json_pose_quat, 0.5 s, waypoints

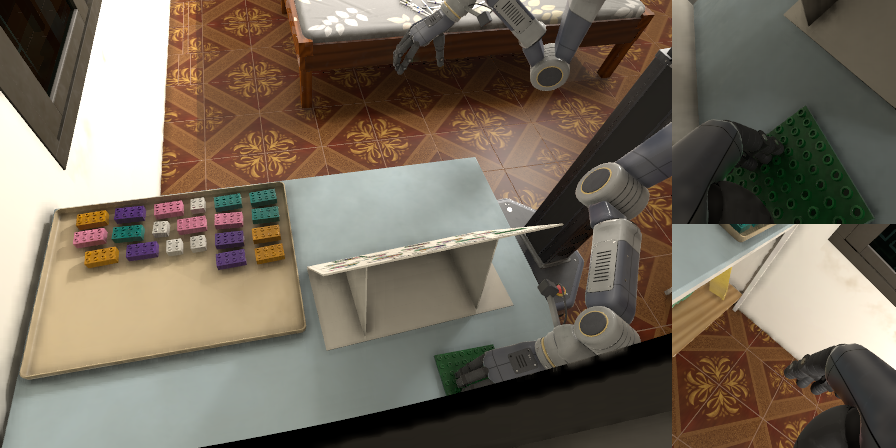R 406 -318 155, 0 0 -100, 100 0 0, 96, tips 15 -12 123, 21 106 124, 4 106 125, -13 107 122, -28 104 102. L 539 436 22, -3 0 -100, -100 8 3, 96, tips 15 12 123, 21 -106 124, 4 -106 125, -13 -107 122, -28 -104 102. Base. Camera 907 535 836, -18 -52 -84, -96 27 4
{"right": {"position": [0.406, -0.318, 0.155], "rotation": [0.001, -0.707, -0.707, 0.001], "gripper": 0.096, "thumb": [0.015, -0.012, 0.123], "index": [0.021, 0.106, 0.124], "middle": [0.004, 0.106, 0.125], "ring": [-0.013, 0.107, 0.122], "little": [-0.028, 0.104, 0.102]}, "left": {"position": [0.539, 0.436, 0.022], "rotation": [0.008, 0.677, -0.736, -0.010], "gripper": 0.096, "thumb": [0.015, 0.012, 0.123], "index": [0.021, -0.106, 0.124], "middle": [0.004, -0.106, 0.125], "ring": [-0.013, -0.107, 0.122], "little": [-0.028, -0.104, 0.102]}, "base": [0.000, 0.000, 0.000]}

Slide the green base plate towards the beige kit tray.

{"left": {"position": [0.488, 0.430, 0.021]}}
